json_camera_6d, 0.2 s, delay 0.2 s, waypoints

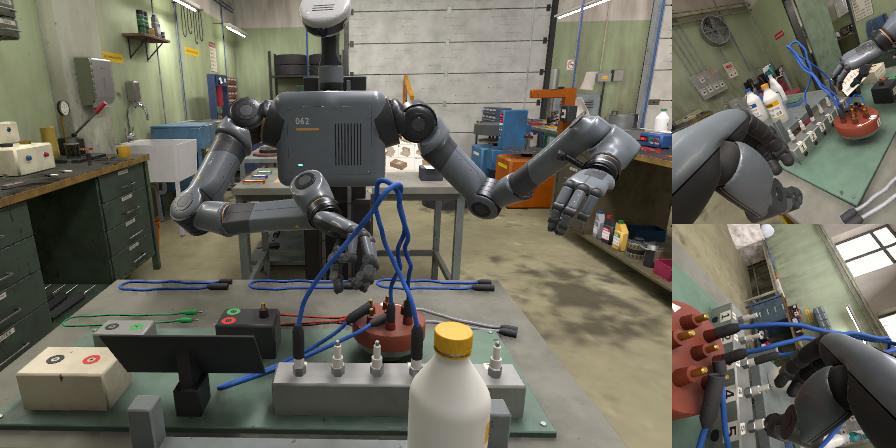R 23 100 754, -9 91 -39, 75 -20 -63, 30, tips 17 24 124, 26 70 125, 6 70 124, -13 41 66. L 432 4 865, -39 91 12, 52 11 85, 24, tips 17 -27 124, 25 -67 124, 6 -67 124, -13 -40 67. Base. Camera 473, -1 -96 -28
{"right": {"position": [0.023, 0.100, 0.754], "rotation": [0.656, 0.354, 0.667, 0.749, -0.196, -0.633], "gripper": 0.030, "thumb": [0.017, 0.024, 0.124], "index": [0.026, 0.070, 0.125], "middle": [0.006, 0.070, 0.124], "ring": [-0.013, 0.041, 0.066]}, "left": {"position": [0.432, 0.004, 0.865], "rotation": [-0.762, -0.395, 0.514, 0.517, 0.108, 0.849], "gripper": 0.024, "thumb": [0.017, -0.027, 0.124], "index": [0.025, -0.067, 0.124], "middle": [0.006, -0.067, 0.124], "ring": [-0.013, -0.040, 0.067]}, "base": [0.000, 0.000, 0.000]}

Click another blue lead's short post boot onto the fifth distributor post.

{"right": {"position": [0.003, 0.112, 0.748], "rotation": [0.745, 0.118, 0.657, 0.665, -0.202, -0.719], "gripper": 0.030, "thumb": [0.017, 0.024, 0.124], "index": [0.026, 0.070, 0.125], "middle": [0.006, 0.070, 0.124], "ring": [-0.013, 0.041, 0.066]}, "left": {"position": [0.432, 0.005, 0.865], "rotation": [-0.762, -0.393, 0.514, 0.517, 0.109, 0.849], "gripper": 0.024, "thumb": [0.017, -0.027, 0.124], "index": [0.025, -0.067, 0.124], "middle": [0.006, -0.067, 0.124], "ring": [-0.013, -0.041, 0.066]}, "base": [0.000, 0.000, -0.001]}
